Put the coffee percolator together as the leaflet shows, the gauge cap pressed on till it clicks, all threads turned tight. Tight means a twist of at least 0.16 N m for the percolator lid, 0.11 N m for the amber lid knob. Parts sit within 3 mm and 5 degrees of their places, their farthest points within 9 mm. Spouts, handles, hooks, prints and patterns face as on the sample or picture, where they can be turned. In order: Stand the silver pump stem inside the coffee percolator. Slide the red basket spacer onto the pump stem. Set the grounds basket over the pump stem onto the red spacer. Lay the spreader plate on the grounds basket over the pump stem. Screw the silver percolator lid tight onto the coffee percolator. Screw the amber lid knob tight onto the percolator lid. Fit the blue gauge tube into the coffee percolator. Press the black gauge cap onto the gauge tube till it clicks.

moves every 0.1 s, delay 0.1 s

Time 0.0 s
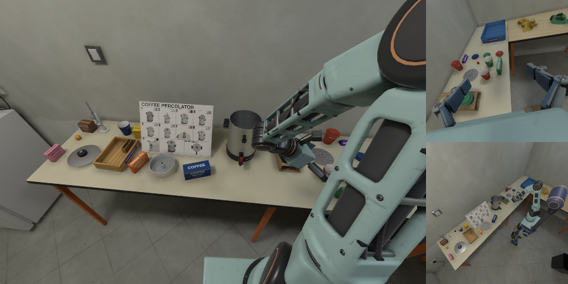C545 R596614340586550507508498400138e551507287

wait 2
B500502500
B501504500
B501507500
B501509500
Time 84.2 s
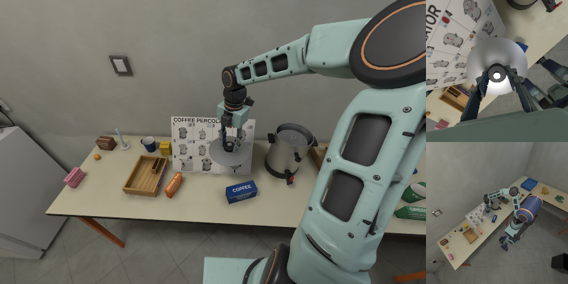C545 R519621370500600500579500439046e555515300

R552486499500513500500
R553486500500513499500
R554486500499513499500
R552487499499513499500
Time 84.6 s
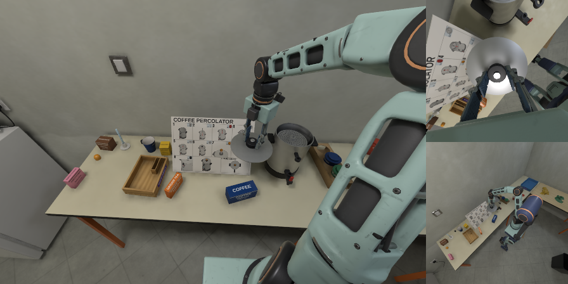C545 R542615370500600500566501424046e559511291

R553486499500513499500
R551487499500512500500
R551488499500512500500
R546491499500511499500
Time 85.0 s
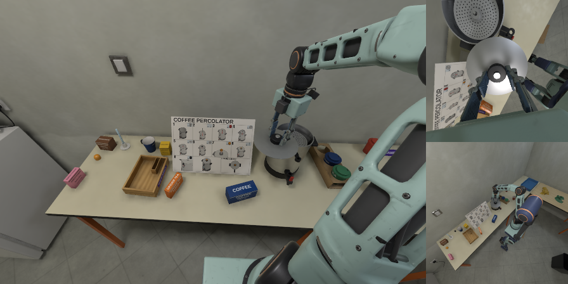C545 R565609369499600500550500413046e564511286

R541493498500510499500
R536497499500508499500
R532502499500507499500
R531506499500508500500e514507501
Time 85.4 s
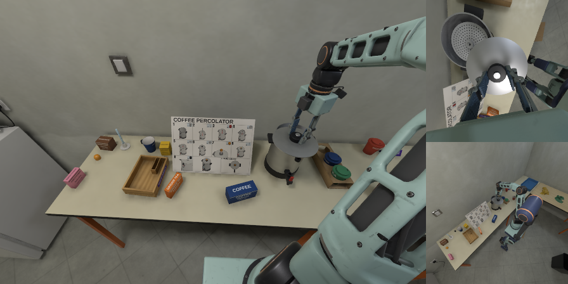C545 R583607368500600500537500407046e568512285

R528510499500508500500e515508501
R525513499500506500500
R516512499500504499500
R508510499
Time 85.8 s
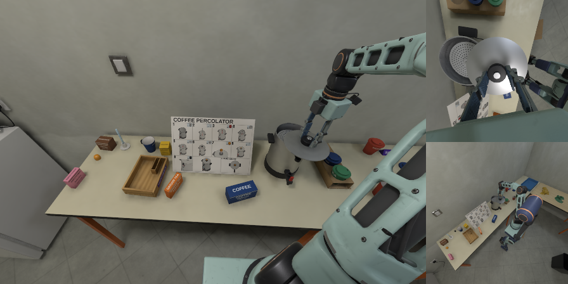C545 R595612367499600500527500404046e574516286

R502506500
R500503501
hold
hold
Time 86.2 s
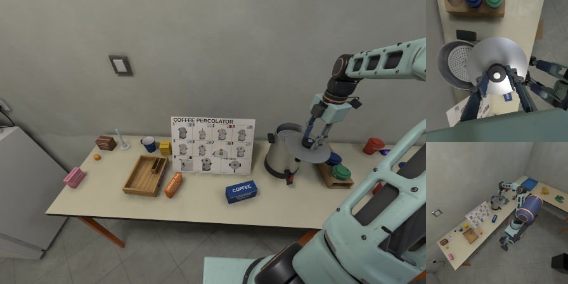C545 R596615368500600500526500404046e575517287

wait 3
R499500511
R499501523
R499502529
R499502531
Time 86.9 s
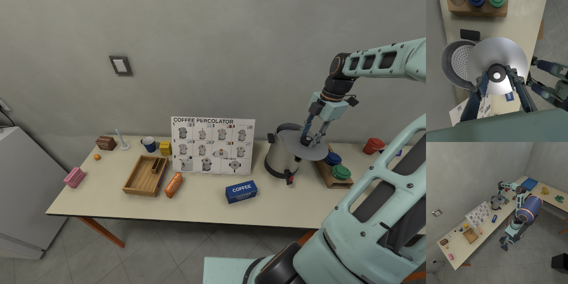C545 R596615372500600500526500404046e577519291

R499501531
R498501531
R498501529
R499501526
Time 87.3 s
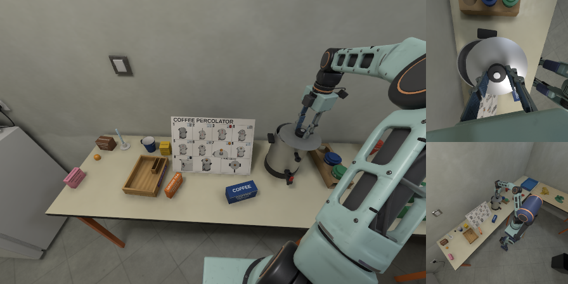C545 R595615386500600499526499404046e578527302

R500504518
R500507508
R499505502
hold
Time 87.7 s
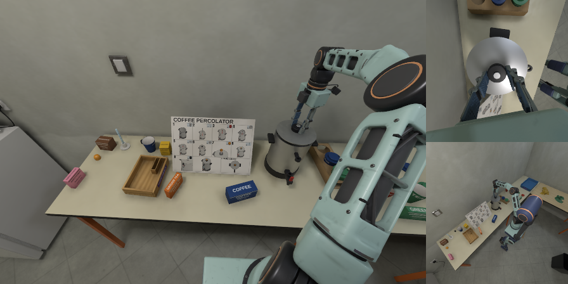C545 R595617394500600499526499404046e578533309

R500499500
hold
hold
R500502500
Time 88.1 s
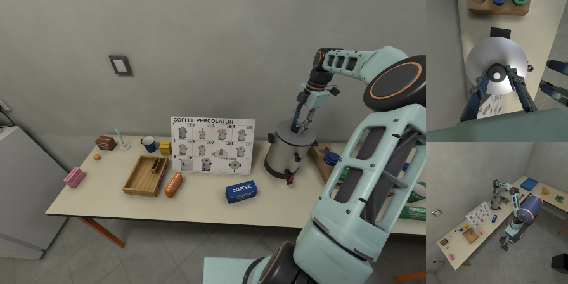C545 R595618394500600500526500404046e578533309

R500504500
R500505500
R500505499
R500505500
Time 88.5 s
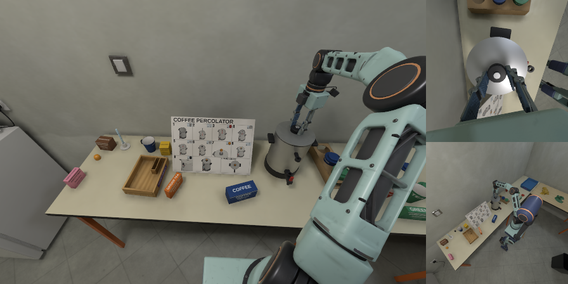C545 R595619394500600500526500404046e579534310

R500505500
R500500500
hold
hold
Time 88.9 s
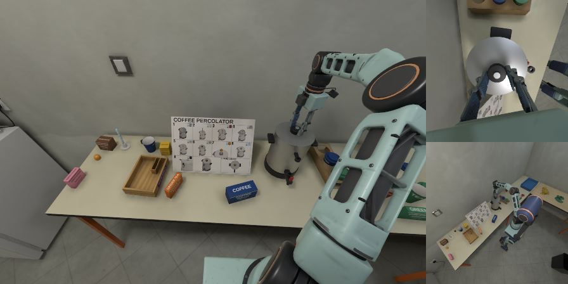C545 R595620394500600500526500404046e579534310

hold
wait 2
R500501499500507500500
R500502499500517500500
R500502499500531500500
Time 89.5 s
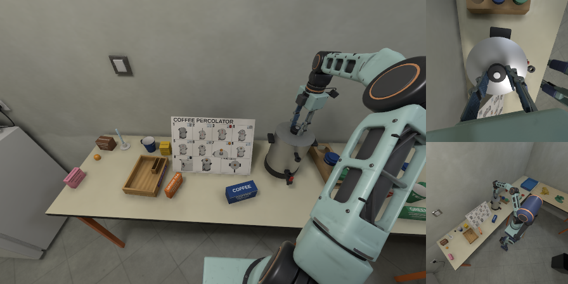C545 R595620394500600500522500403046e578534310

R500502499500542500500
R500502499500547500500
R500502499500547500500
R500502499500548500500
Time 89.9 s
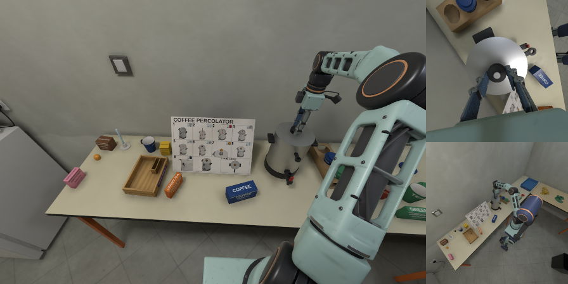C545 R595620394500600500467500406046e575532311

R499502499499547499500
R499502499499548499500
R499502498499548500500
R499501498500548500500
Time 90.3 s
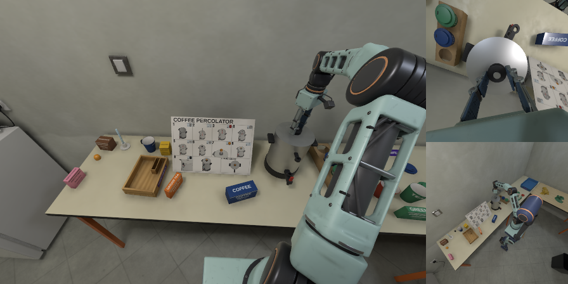C545 R595620394500600500412500452046e570531312

R499501498500548499500
R499501498499548499500
R499501498499548500500e493500504
R499501498499547500500
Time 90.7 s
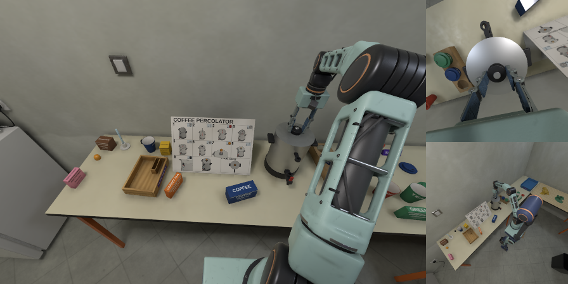C545 R595621394500600501403500522046e566530314

R499501498499547500500
R499501498499545500500
R499501498499540500500
R499501498499534500500
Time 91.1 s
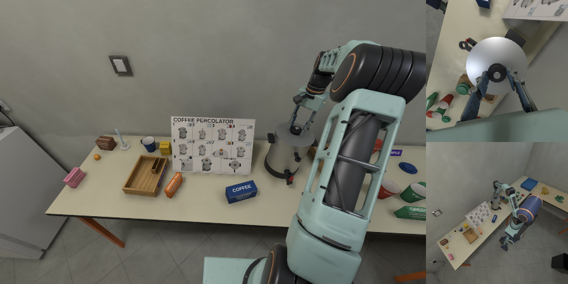C545 R595621394500600501439499580046e563529315

R499501499499527500500
R498500499499520500500
R498500499499516500500
R499500499499510500500
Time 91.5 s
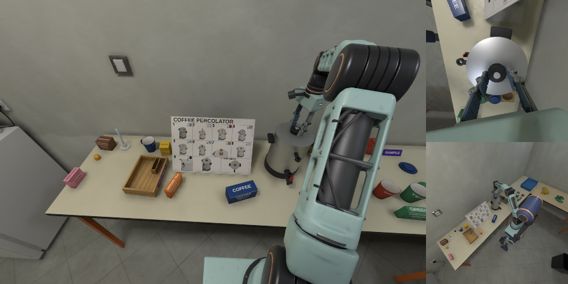C545 R595621394500600501475499597047e560529316

hold
hold
R500501500500502500517
hold
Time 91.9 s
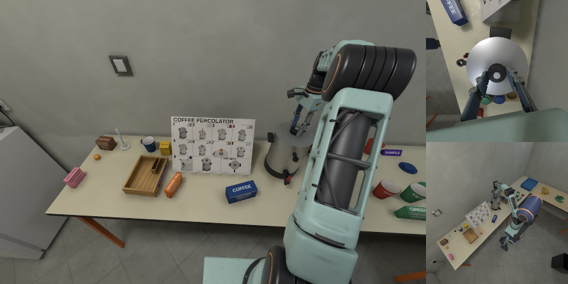C545 R595621394500600500483500598046e560529317

hold
hold
hold
hold
R499491500
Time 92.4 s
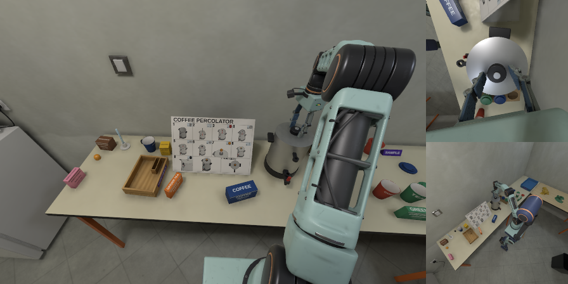C545 R595621394500600500484500599064e560529317

R497483499
R493481499500498500503
R489484498500497500500
R484488497500495500500
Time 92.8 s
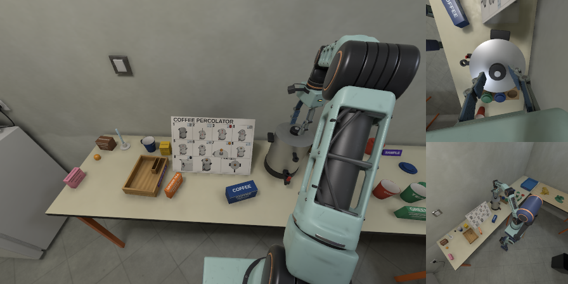C545 R593615394500600500483500599065e558527315

R480491496500494500500
R474493495499492500500
R468495494499491500500
R464499492500490500500
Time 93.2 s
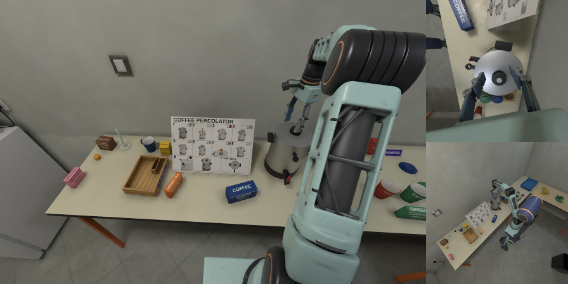C545 R584611392500600500474500597067e554523312

R460501490500488500500
R458503490500488500500
R456505490500488501500
R458506490500488501500e491492491
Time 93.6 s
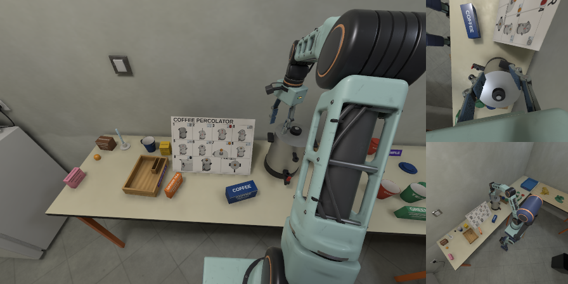C545 R567611389501600501458500591067e547517306

R462507492500489500500e493494493
R462509493500489500500e491496496
R461511494499489501500
R462512495500489501500
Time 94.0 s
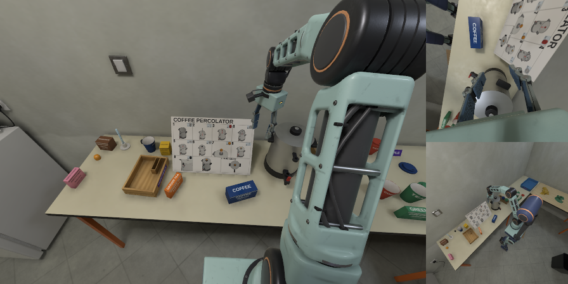C545 R549615385500600501443500582067e543514303

R463514495500488500500
R466513496500489500500
R470512498500491501500
R482507499500495501500
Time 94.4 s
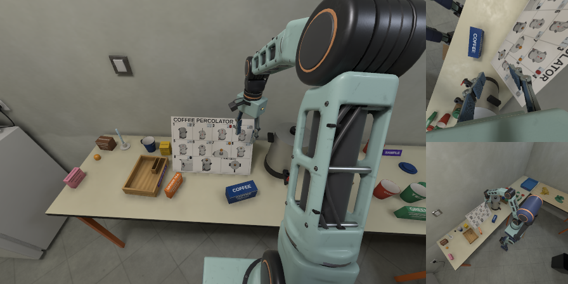C545 R533620383500600500430500571067e538514303

hold
R500500500
hold
hold
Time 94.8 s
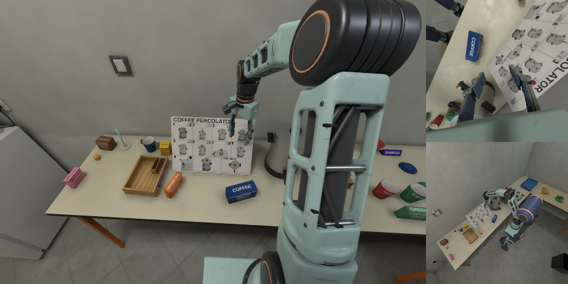C545 R528622383500600501426499568067e537514304

B500501500
B500504500
B500507500
B500509500
B500511500
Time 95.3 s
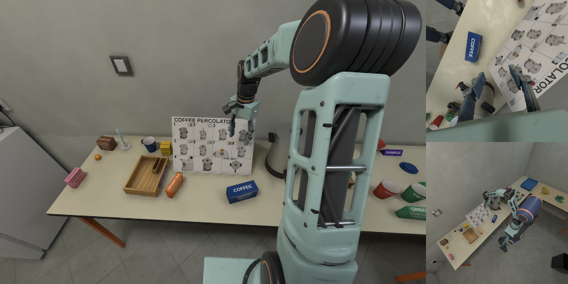C545 R528622383499600500426499568067e537514304

B500514500
B500517500
B501520500
B501522500
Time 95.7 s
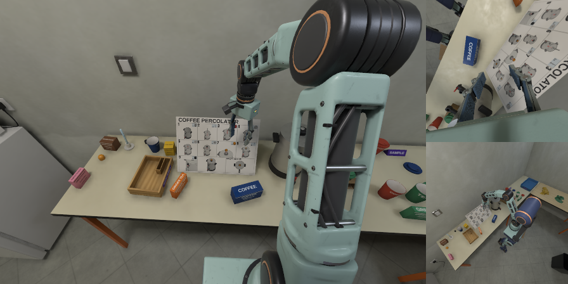C545 R528622383499600500426499568067e537514304

B500523500
B500525500
B500528501
B500530501
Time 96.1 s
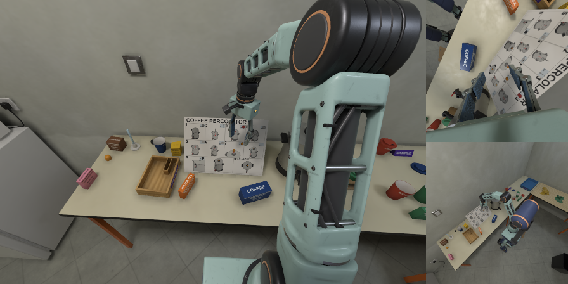C545 R528622383499600501426499568067e537514304

B501531500
B501533500
B500535500
B500536500
